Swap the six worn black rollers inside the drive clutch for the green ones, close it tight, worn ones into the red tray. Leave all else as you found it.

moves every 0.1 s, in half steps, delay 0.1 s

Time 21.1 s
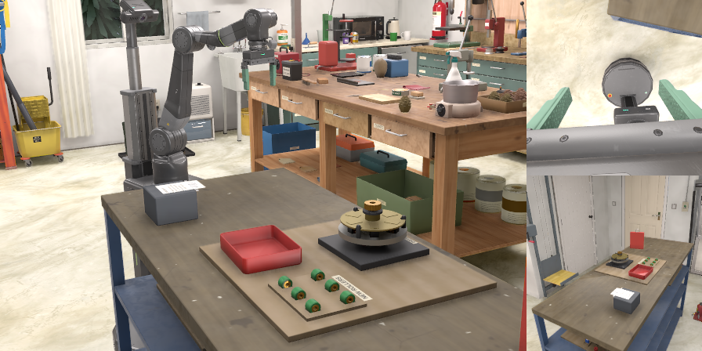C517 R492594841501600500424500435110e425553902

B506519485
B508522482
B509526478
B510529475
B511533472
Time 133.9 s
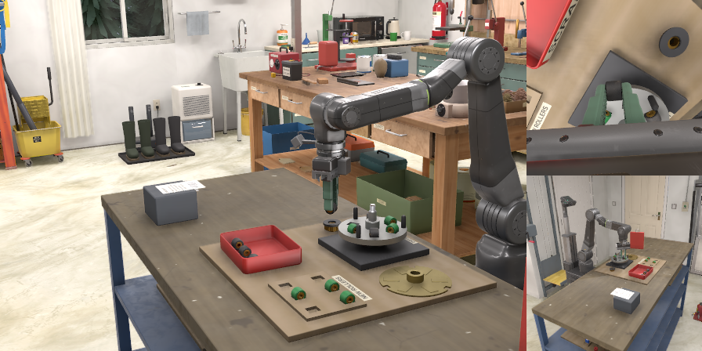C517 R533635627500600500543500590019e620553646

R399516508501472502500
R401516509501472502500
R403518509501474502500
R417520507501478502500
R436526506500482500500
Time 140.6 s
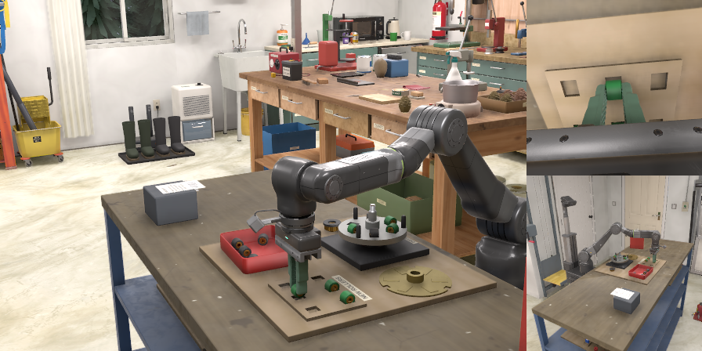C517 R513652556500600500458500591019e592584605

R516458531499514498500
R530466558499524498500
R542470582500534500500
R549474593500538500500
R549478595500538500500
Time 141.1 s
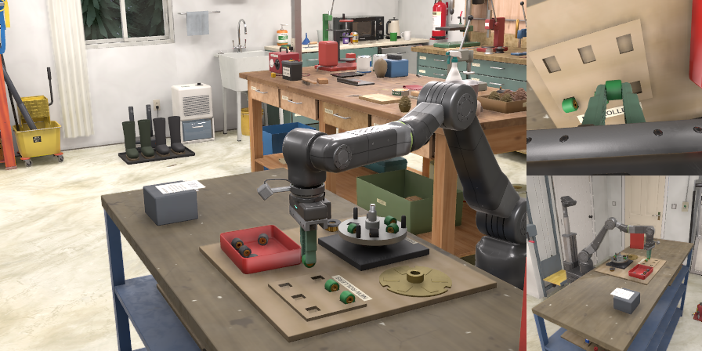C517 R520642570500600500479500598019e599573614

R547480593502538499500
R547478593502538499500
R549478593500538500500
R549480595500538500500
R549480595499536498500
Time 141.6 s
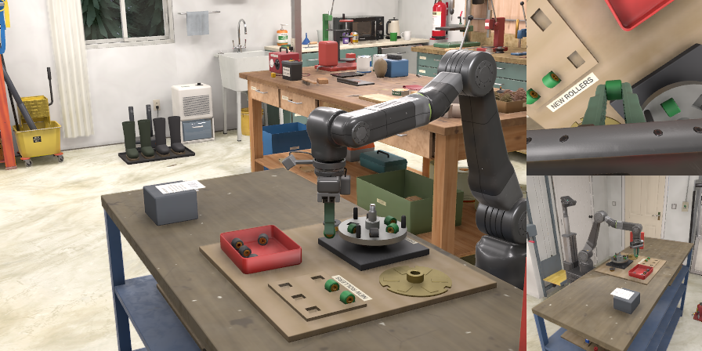C517 R533637596500600500516501599019e614558632

R549480593501536498500
R549482593502538499500
R548488589502536499500
R539502572500530500500
R528516553500524500500
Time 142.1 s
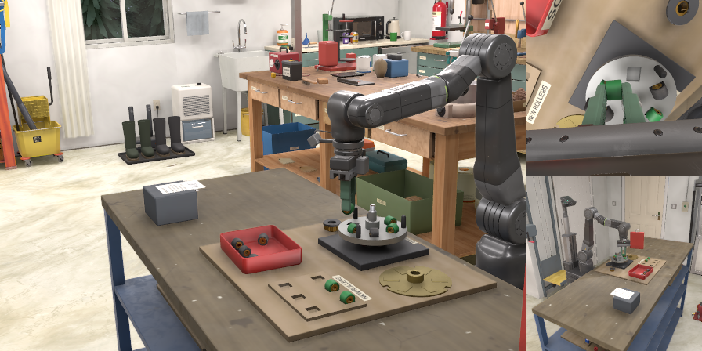C517 R546633621500600500548500588019e630550647

R515530527502514499500
R504534509
R500524500
hold
hold
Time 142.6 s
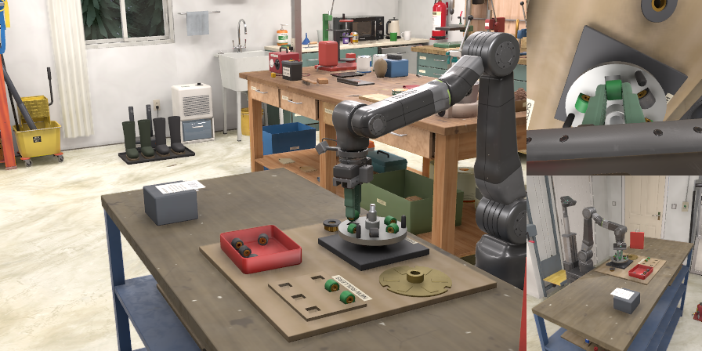C517 R549640626501600500556499583019e632549650

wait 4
R501500498
hold
hold
hold
R501506502
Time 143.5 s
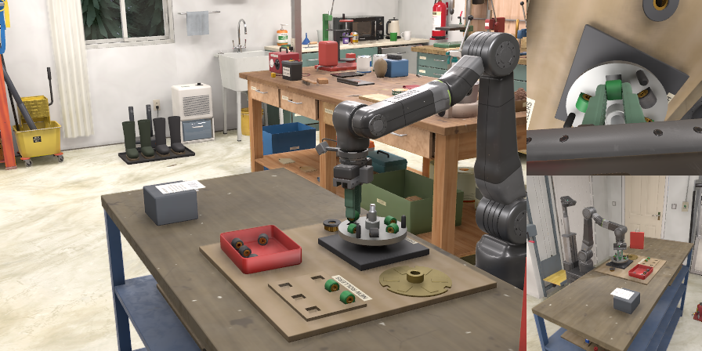C517 R549640626500600500556500583019e632549650

R501512502
R502510501500502500500
R503506503
R502508501
R502510499
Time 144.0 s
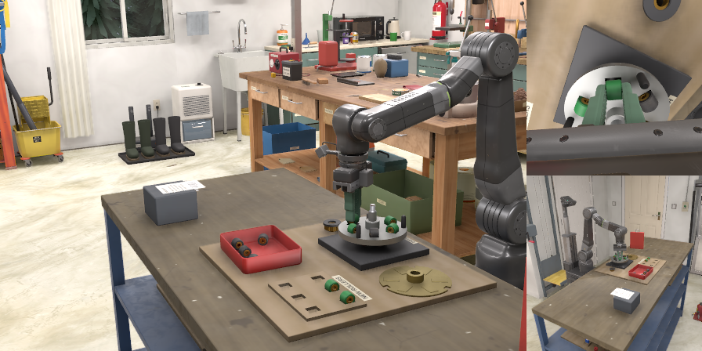C517 R549642626500600500556500583019e632550649

R502506499
hold
hold
R502500501500500500510
hold
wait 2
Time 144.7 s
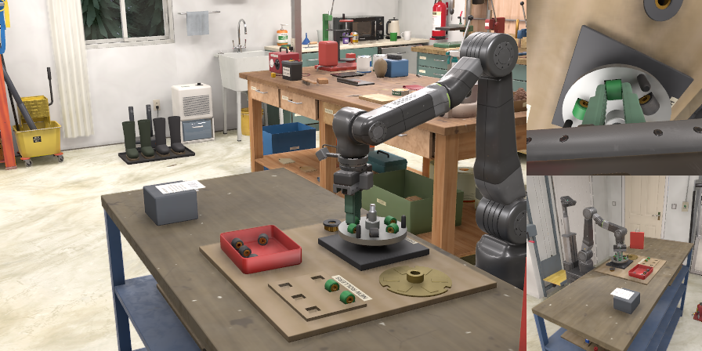C517 R549644626500600500556500583019e631550649

hold
R500498500
hold
hold
hold
R502480501498498501500
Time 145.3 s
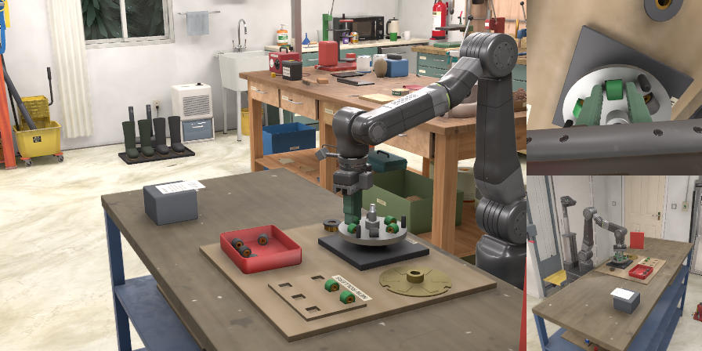C517 R549643626500600500556499583029e631550649

R502462501498490501500
R505460503500458500500
R509468504500422500500
R516478506500408500500
R521484511501406502500
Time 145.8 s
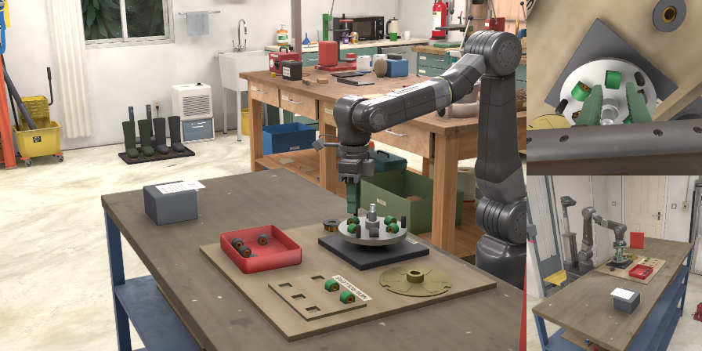C517 R549636626501600500527500596029e634549651

R524490512501406502500
R526494512500406500500
R528500511500404500500
R528504513500404500500
R524510512500406500500
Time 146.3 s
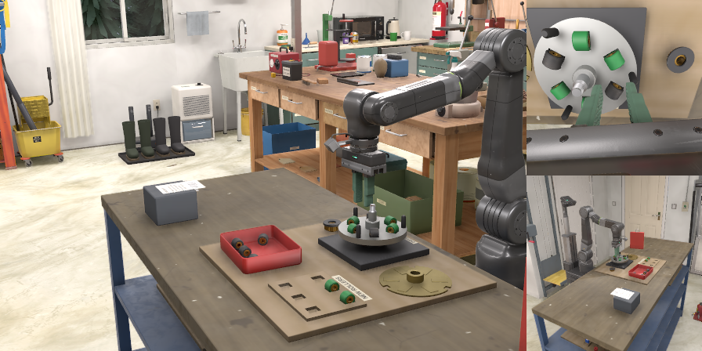C517 R556634629500600500441500581029e641548654

R519518510500408500500
R512524505500418500500
R507530502502432499500
R502532501500460500500
R500530500500488500471
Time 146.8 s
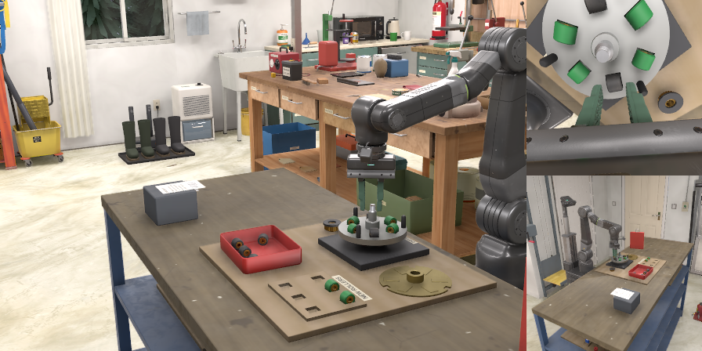C517 R560639632500600500401500513029e643548655

R500518500
hold
hold
hold
hold
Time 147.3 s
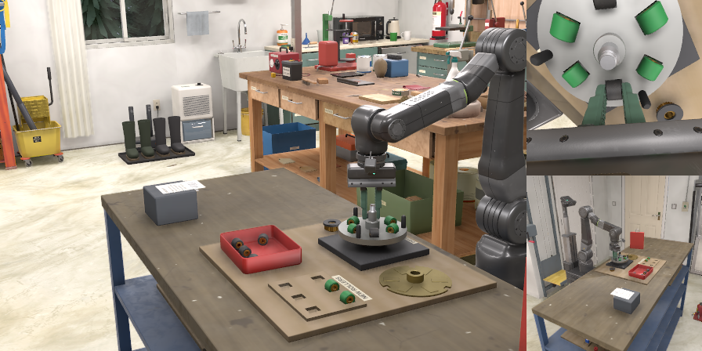C517 R560644631500600500400500508019e641548654

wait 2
R502480501
R500460500
R496444499500502500500
R485440498500508500500
R461456492500514500500
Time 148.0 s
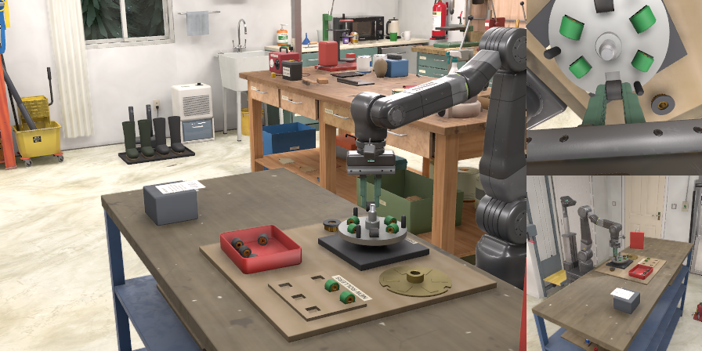C517 R559634631500600500400500509019e644548655

R432478485500518500500
R412500479500520500500
R405514477500522500500
R403522478500522500500
R404524479501522502500
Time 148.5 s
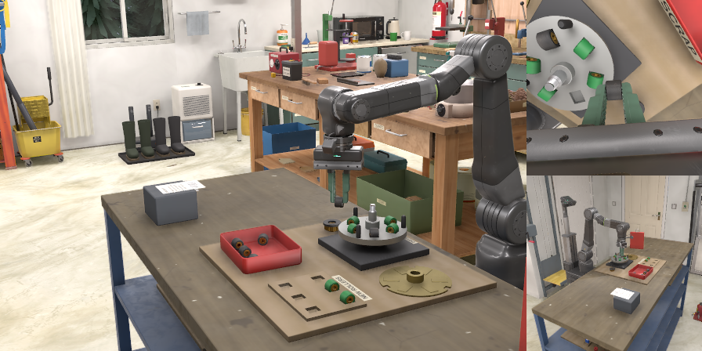C517 R538632626501600500404501528019e628551648

R406524479501524502500
R406522479499524502500
R406524479499522502500
R410526480500522500500
R423526481500520500500
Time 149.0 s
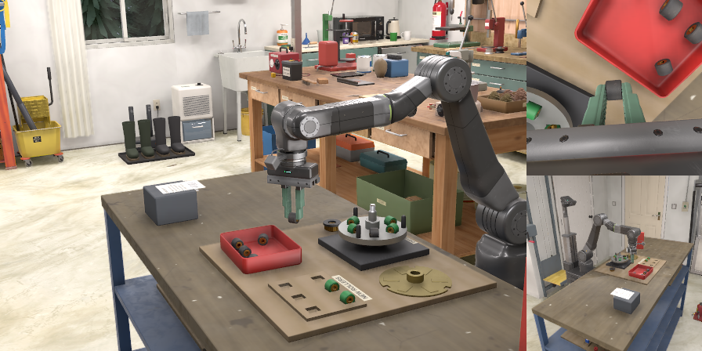C517 R511639620501600500412500548019e602562639

R443530486499516502500
R469542493499510502500
R491554498
R502550499
R502536501500500500510
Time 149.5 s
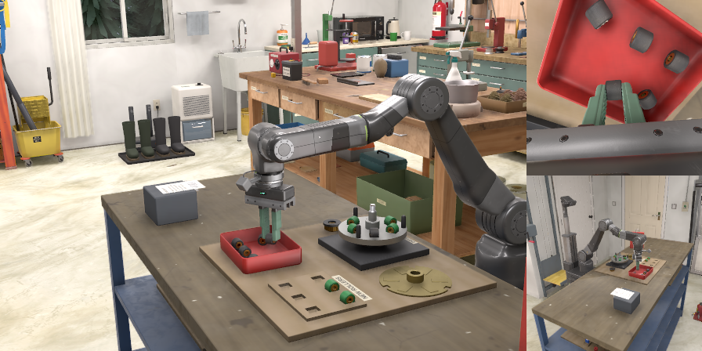C517 R500651617500600500418501557019e589571635

R502518501
hold
hold
hold
hold
R502476501
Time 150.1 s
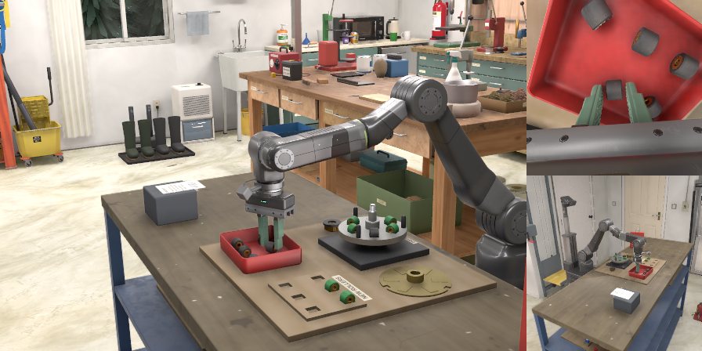C517 R500654617501600500418501557029e588572634

R504456499501500502504
R510456489501504502500
R516468475500508500500
R529480451499514498500
R542488429500520500500
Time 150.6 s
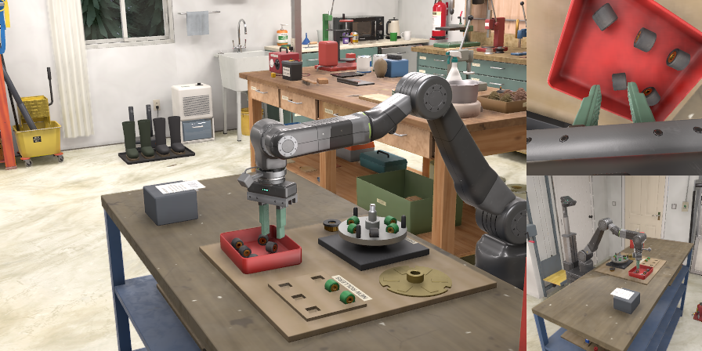C517 R501646615500600500420500560033e591570634

R549494419500522500500
R553498416500524500500
R550500415500524500500
R550500415500524500500
R551500417500524500500
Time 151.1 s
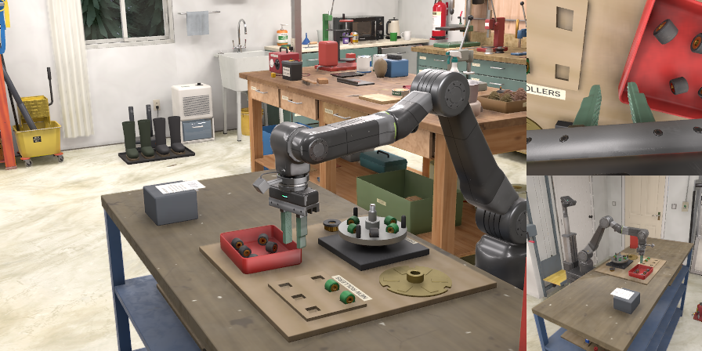C517 R514645593500600500434500575033e599568626

R551500417500524500500
R549500419498524501500
R546502424498522499500
R536500441499516498500
R525500461500512500500
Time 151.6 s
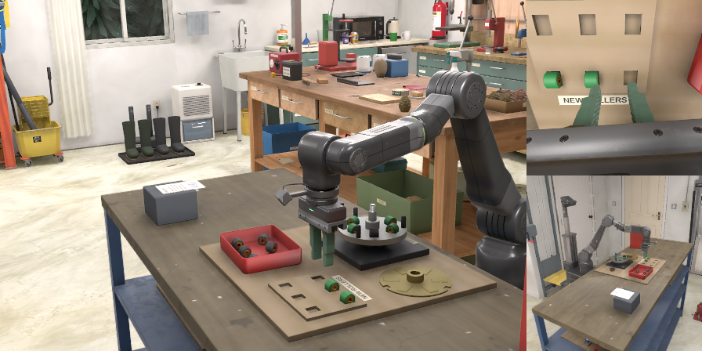C517 R527645570500600500453500588033e605568617

R514498484
R506498498
hold
hold
hold
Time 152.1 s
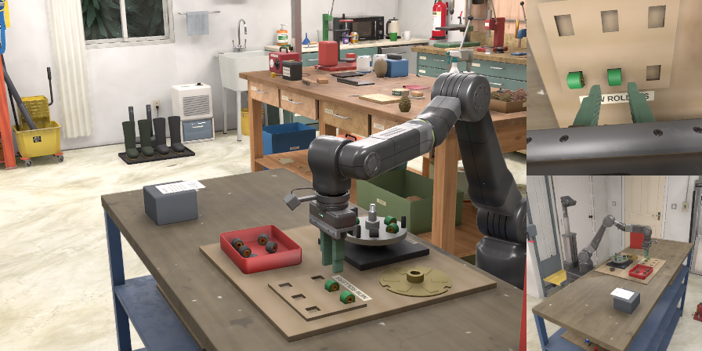C517 R531646564500600500458500591033e606568615

hold
hold
R501496504
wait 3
R503524503
R503546503
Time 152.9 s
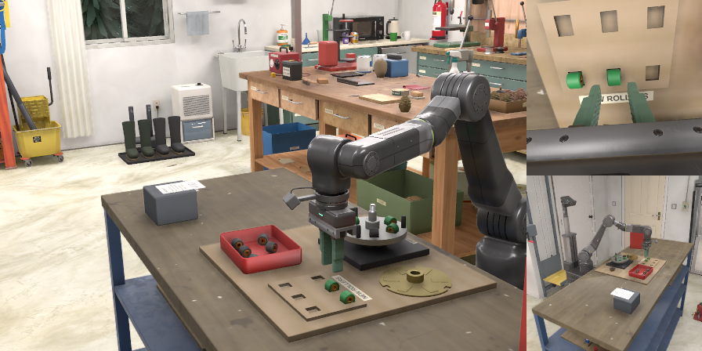C517 R530645564500600500458500591033e606568615

R501546502
R501534502
R503518503
hold
hold
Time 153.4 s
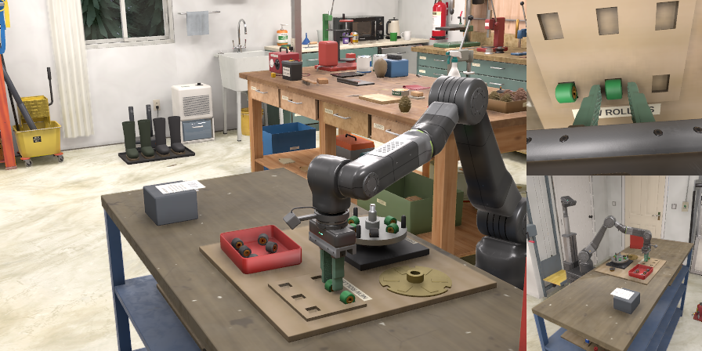C517 R531656564500600500458500591033e605570613

R501498502500500500467
hold
hold
hold
hold
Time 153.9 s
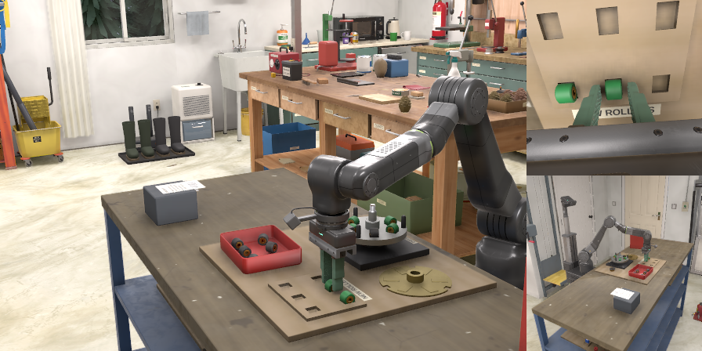C517 R531656564500600500458500591027e605570613

hold
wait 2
R503472503
R503448505498498501500
R509444518498492501500
R516450537500484500500
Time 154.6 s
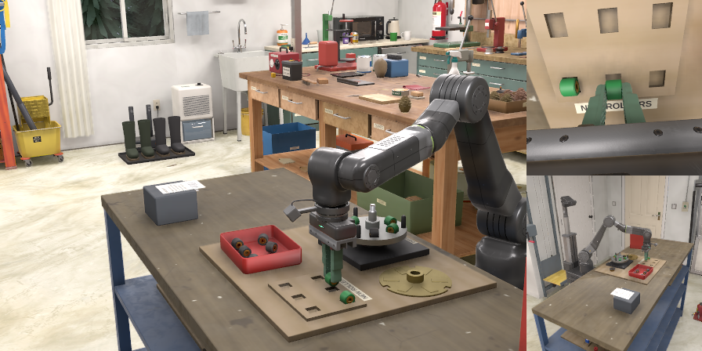C517 R531650565500600500457500590019e606568615

R527454563500474500500
R538456583500466500500
R542456592500464500500
R543460594502462499500
R541462595502462499500
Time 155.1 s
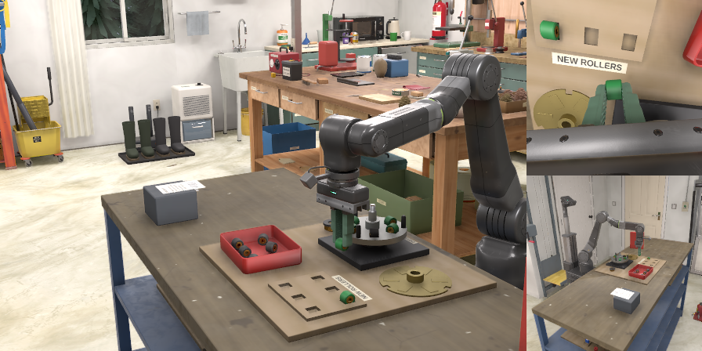C517 R538638582500600499435500576019e617558629

R541462595502462499500
R543462594502462499500
R543462594500464500500
R543462594500464500500
R543468594502462499500
